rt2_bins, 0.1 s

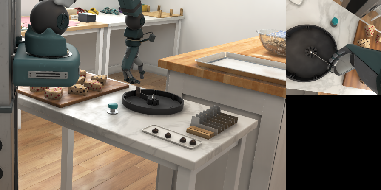R 419 308 89, 56 21 -80, -75 -28 -60, 11, tips 16 37 123, 24 61 124, 6 66 124. Base. Camera 56 -1306 534, 22 93 -30, 98 -21 8

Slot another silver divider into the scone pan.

0 132 121 129 128 128 96 214 128 128 128 128 128 128 128 127 128 128 128 128
